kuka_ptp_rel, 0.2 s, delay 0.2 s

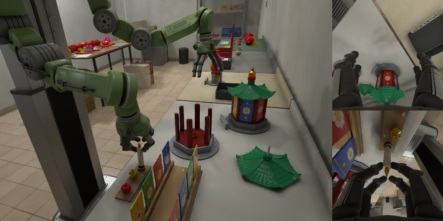R joints 14 -25 67 46 158 126 -71, 417 -183 90, -11 42 -90, -97 -25 0, 12, tips 18 -15 147, 18 13 147, -18 10 147, -18 -10 147. L joints 22 9 38 63 136 136 -19, 547 355 181, 11 -8 -99, 61 79 0, 126, tips 18 74 147, 18 -74 147, -18 -74 147, -18 74 147. Torso joints 810. Base. Camera 704 -679 473, -32 84 -43, 94 33 -6

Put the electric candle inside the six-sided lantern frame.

R: PTP_REL {A1 -4.24, A2 -0.92, A3 -0.59, A4 7.22, A5 2.42, A6 -3.61, A7 22.95}
R: GRIP(0.0)
L: PTP_REL {A1 -0.04, A2 0.09, A3 -0.07, A4 -0.06, A5 0.01, A6 -0.05, A7 0.07}
